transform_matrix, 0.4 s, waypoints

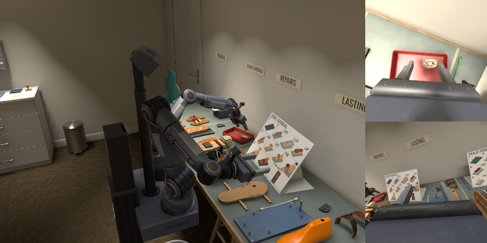R 311 -401 1180, 98 10 -15, 7 -98 -20, 71. L 722 368 925, 48 14 -87, 28 -96 0, 65. Base. Camera -255 -1152 1759, 31 86 -40, 93 -35 -4
right matrix: 0.167 0.069 0.983 0.311 -0.185 -0.978 0.100 -0.401 0.968 -0.199 -0.151 1.180; gripper: 0.071
left matrix: 0.832 0.277 0.481 0.722 0.240 -0.961 0.138 0.368 0.501 0.000 -0.865 0.925; gripper: 0.065
base: 0.000 0.000 0.000

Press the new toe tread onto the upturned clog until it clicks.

right matrix: 0.238 -0.121 0.964 0.418 0.118 -0.981 -0.153 -0.512 0.964 0.151 -0.219 1.175; gripper: 0.053
left matrix: 0.756 0.488 0.436 0.593 0.422 -0.873 0.245 0.434 0.500 -0.001 -0.866 0.976
